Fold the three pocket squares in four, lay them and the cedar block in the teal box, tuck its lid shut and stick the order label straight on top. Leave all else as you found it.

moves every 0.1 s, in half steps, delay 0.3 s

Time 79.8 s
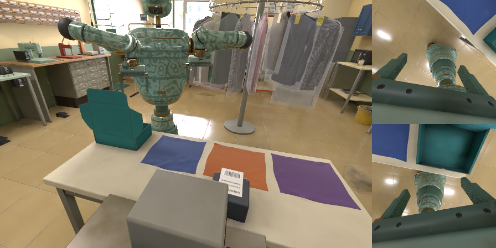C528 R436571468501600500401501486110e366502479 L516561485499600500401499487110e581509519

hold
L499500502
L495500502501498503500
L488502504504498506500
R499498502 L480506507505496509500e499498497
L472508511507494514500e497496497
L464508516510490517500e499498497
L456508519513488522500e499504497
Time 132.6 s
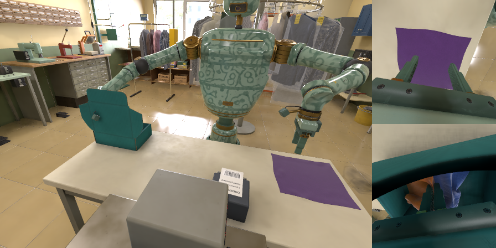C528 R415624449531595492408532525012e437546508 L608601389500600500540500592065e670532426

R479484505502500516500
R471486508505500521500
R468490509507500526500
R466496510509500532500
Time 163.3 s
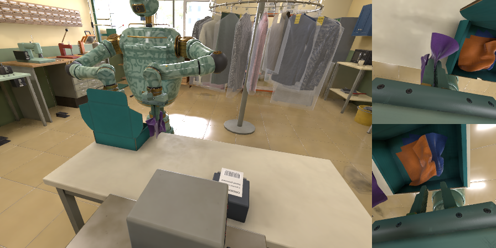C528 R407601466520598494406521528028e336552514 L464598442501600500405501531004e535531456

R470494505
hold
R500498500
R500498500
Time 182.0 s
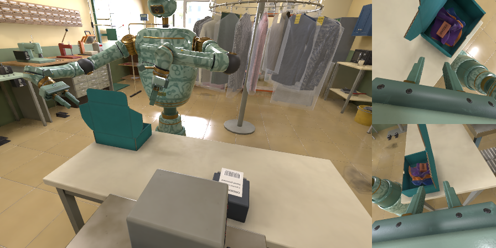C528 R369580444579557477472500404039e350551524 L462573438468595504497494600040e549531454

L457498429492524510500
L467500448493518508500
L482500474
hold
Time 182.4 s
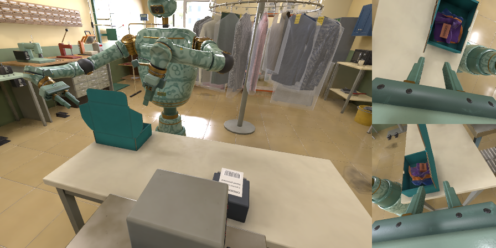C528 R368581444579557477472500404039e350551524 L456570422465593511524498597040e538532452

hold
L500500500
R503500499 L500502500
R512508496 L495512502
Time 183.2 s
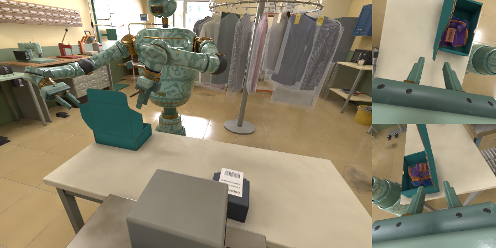C528 R372583443579557477472500404039e351552524 L452574420464593510528500596040e534534452

R543528489 L482548508
R535524492 L484538507
R526518495 L490528504500498500500
R514508497 L495514502
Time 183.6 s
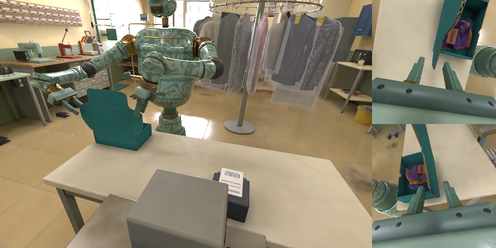C528 R380589440579557478473500404039e355557522 L449584421464593511528500596040e531540453

L499504502
hold
R499498502500500500496 L501498503500500500496
hold
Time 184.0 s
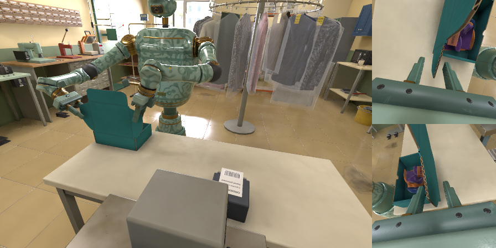C528 R383591439579557478473500404039e356558522 L447588421464593510527500596040e529542453

R499500502500500500496 L500498500500500500496
hold
R500498500500500500496 L500498500498500499496
R500498500
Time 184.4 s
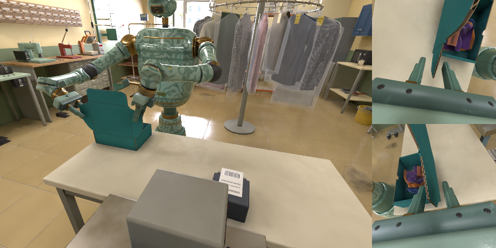C528 R383591439579557478473500404031e356558522 L447588421464593511527499596033e529542453

R502498501500500500496 L501500503500500500496
hold
R501500503500500500496 L500500500500500500496
R499500502 L500498500
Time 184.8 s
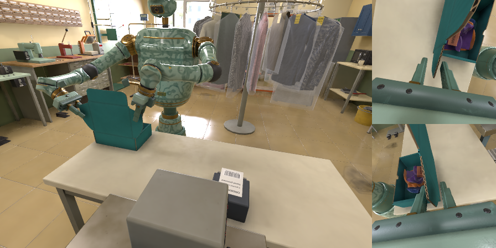C528 R383591439579557478473500404023e356558522 L447588421464593510527500596025e529542453

R500498500500500500496 L499498502500500500496
hold
R502500501500500500496 L502500501499500502496
hold
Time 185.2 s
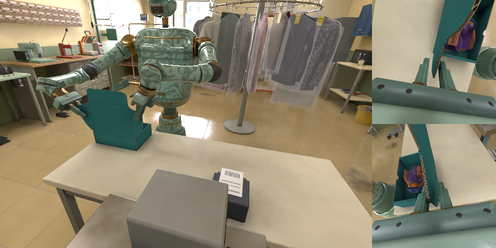C528 R383591439579557478473500404015e356558522 L447588421464593510527500596017e529542453

R499498502500500500497 L500498500500500500497
R499498502
R500498500498500499497 L499498502500500500497
hold
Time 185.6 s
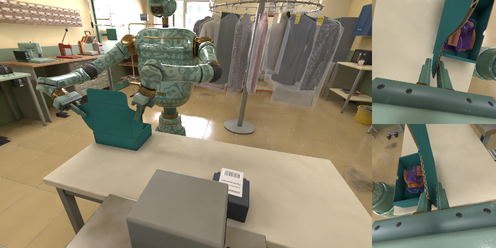C528 R383591439579557478473500404007e356558522 L447588421464593510527500596010e530542453

R502500501500500500500 L502500501500500500497
hold
R501500503500502500500 L502498501500498500500
R500500504500512500500 L501498503500488500500
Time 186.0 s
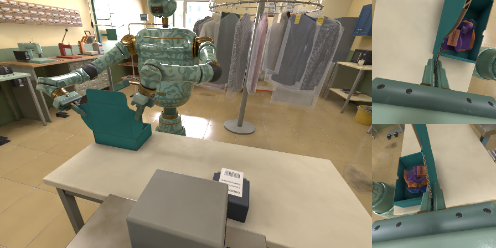C528 R383591439579557478473500404003e356558522 L447588421464593510527500596003e529542453

R502500507500522500500 L502498507498478499500
R503500508503530499500 L500498511498470499506
R503500510503536499500 L500500511500464500500
R503502508500538500500 L500500511499462502500
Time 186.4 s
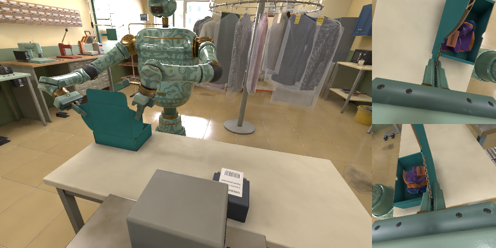C528 R383591440576557469462499407003e354560527 L447587422463593506516500599002e531542454

R505502509500538500500 L500500511499462502500
R505502509503538499500 L500498511500464500500
R505502509503536499500 L499498508502464501500
R505502509502536501500 L497500507502462501500
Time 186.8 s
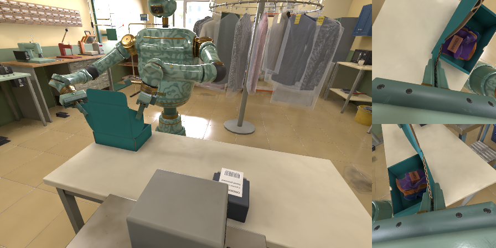C528 R384591441566557451441499419003e350563540 L447588424462593496492500600003e535542454

R506502507502538501500e485490537 L498500510500462500500
R507502509500538500500 L497500512498462499500
R507502509498536499500 L497500512497462501500
R508504507498536499500 L497500512497462501500
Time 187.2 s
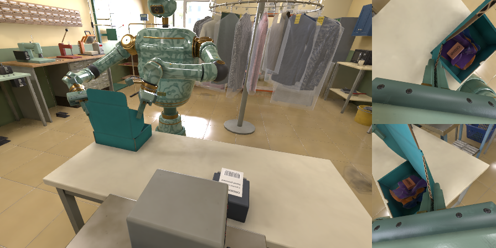C528 R386591443550557435421499439003e346562549 L447588426465593487465500594003e537541454

R510504508497538501500 L497500512497462501500
R510504506496538500500 L496500511497462503500
R510504506496536499500 L495502513497464503500
R510504506494536498500 L495502513496464505500
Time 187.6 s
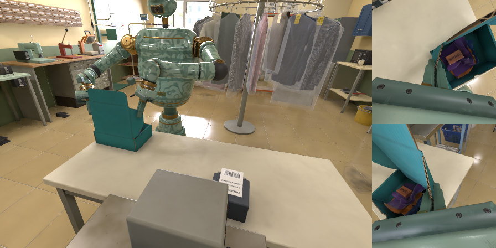C528 R388591445527555421406497466003e348566555 L446588429470592473437503578003e535540453

R510504506494538500500 L494502515493464506500
R510504506492536499500 L494502515493464506500
R511506504492532499500 L495502513493466506500
R511506504490532498500 L495504513493468506500
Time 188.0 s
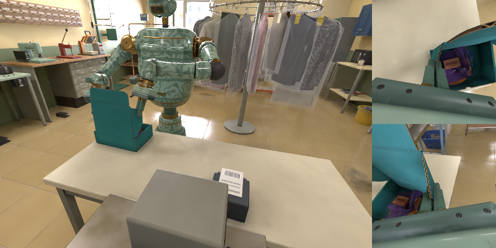C528 R390591446507551414401497490003e359578558 L445588431475589463420503560003e532540453

R510506506491532496500 L495504513493470506500
R510506506488530497500 L495504513491470507500
R510506506488528497500 L497506514490472509500
R509508510486522499500 L496508516487478510500
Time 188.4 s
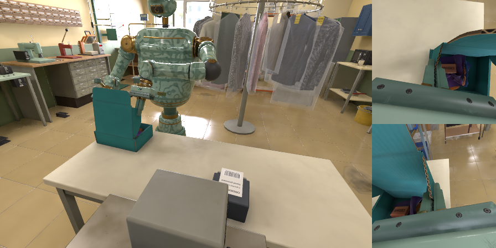C528 R392592447483543411402498518003e375590560 L444589434483585451407502536003e527540453

R508510512483518500500 L500510517484482509500
R507512514478510502500 L503512520480490507500
R506514517474502505506 L505514521476496508500
R503516519474498507500 L505518519474500507500
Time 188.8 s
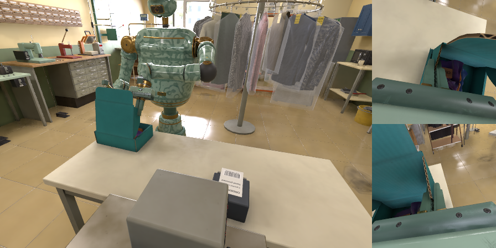C528 R393594449469531410406502533003e389596564 L444591437485578439402498521003e523543454

R504516517476496508500 L505518519474504505500
R503516514480494507500 L506516517476506501500
R504514512484494507500 L506512513480506501500
R503510508492496503500 L503508508489504500500
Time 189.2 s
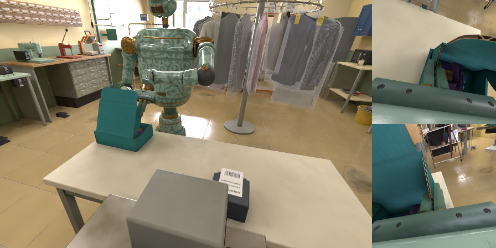C528 R394596453469513406405502532003e393596574 L445594441481566427403497523003e523549456

hold
R502502501501498498500 L500500500
hold
hold
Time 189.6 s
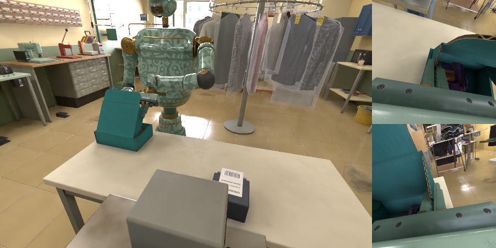C528 R394597454471505404404500529003e394596577 L445595443478559422403499526003e524551457

hold
hold
L500498500500500500525
L502496505
L506484522
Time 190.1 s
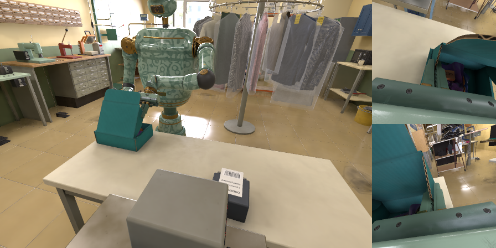C528 R394597454471505404404500529003e394596577 L445595443478559422403499526008e524551457

L511470539e497508503
L511464547e493512506
L517462545501502496505e497512507
L534458535507518481500
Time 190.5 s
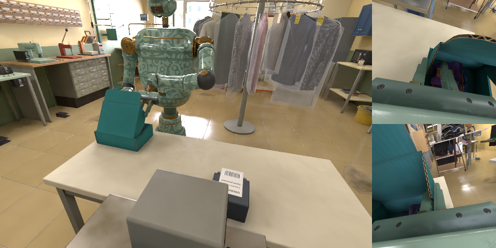C528 R394598454472505404404500528003e394596577 L447591449478559422403499526028e524552457

L551456522515536467504
L559454515518544460500
L558452510519546458505
L544452502519548458500
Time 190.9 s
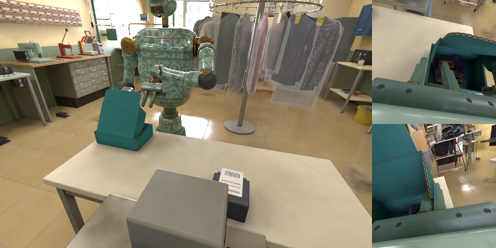C528 R394598454472505404404500528003e394596577 L455582455475568431410511543037e529548456

L526450493520548461505
L501452481519550462500
L484454470518552464505e498466495
L472456463520552467500e477474493
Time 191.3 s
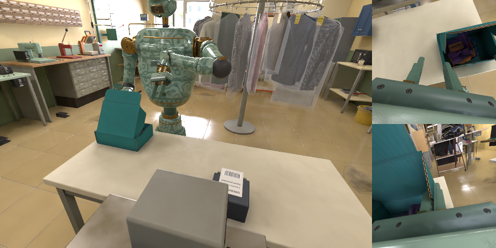C528 R394598454472505404404500528003e394596577 L463573456477582447433526570047e542534453

L465456458519552469506e461470491
L460456459517552468500e444468491
L457458462517552468500
L446468468515546474500
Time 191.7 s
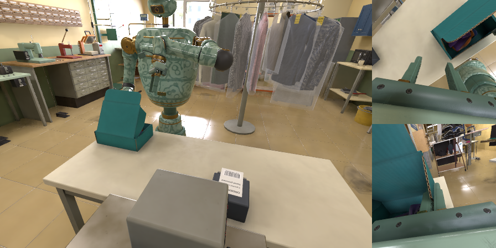C528 R394598454472505404404500528003e394596577 L457562447484594471478525594058e538527451

L433480474513538479500
L415498486510526487500
L405512497507518494503
L400522503503516497500e395524527
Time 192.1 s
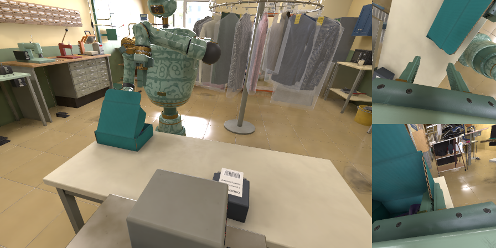C528 R394598454472505404404500528003e394596577 L446557441495599485510516598058e520520451

L403528505503516497500
L424550513503512499500
L452570524500506500500
L481560531497502501500
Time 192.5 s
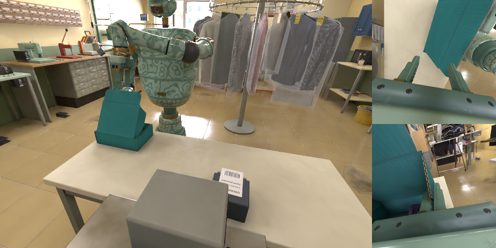C528 R394598454472505404404501528003e394596577 L426560442498600491524509597061e497523457

L500540532495500502500
L507530526495500502500
L507532520495500502500
L506540517495500502500
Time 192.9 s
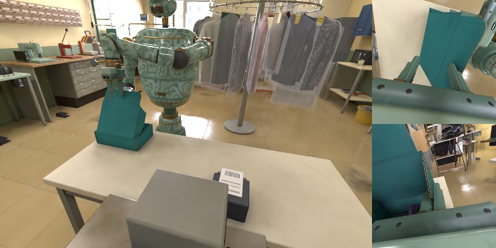C528 R395598454472505404404501528003e394596577 L420573448497599490527510596061e493531460

L506546513493498502500
L504544506493498502500
L503538499493500502500
L500532494
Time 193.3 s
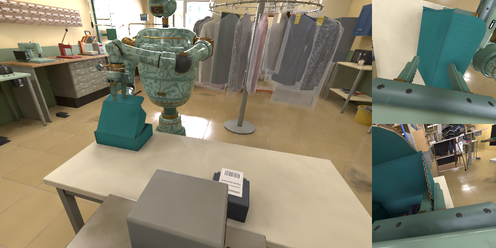C528 R394598454472505404404501528003e394596577 L421578452496599487527513595061e495535459

L500528489496500500500
L499520491
hold
hold
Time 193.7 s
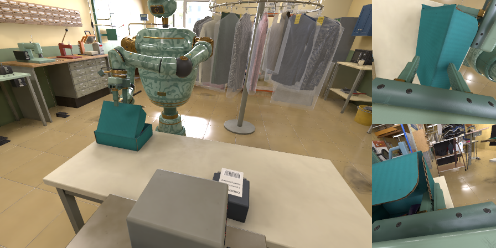C528 R394598454472505404404501528003e394596577 L420584451495599485527516595061e496539460

hold
R501498503498500499521 L501496496
R503498508 L500488496500498500500
R508498529 L501490498
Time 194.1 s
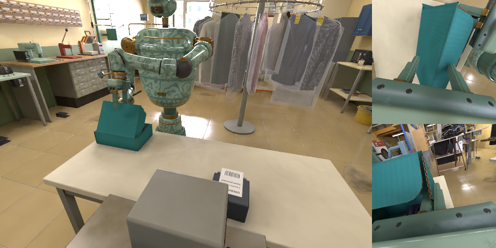C528 R394598454472506404404501528003e394596577 L420585451495599485527516595061e496539460

R513498548 L500496500500500500500
R516496558 L502498501
R512496556504500501496 L502498501
R488494542517496505500e453476533 L502500501e499506502
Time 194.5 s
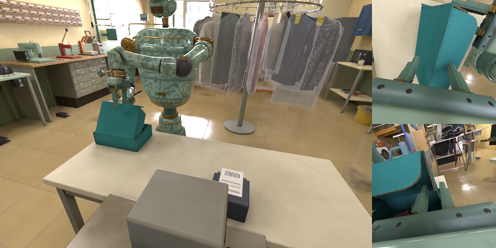C528 R396598460472505404404501528024e395595583 L420583450495599485527515595061e495538460

R464492525534490507492e398464507 L501502503e499508504
R450490517546484509500e370450485 L501504503
R445490519551482512496e364436474 L501504503
R445488524553482512500e365422466 L501506503
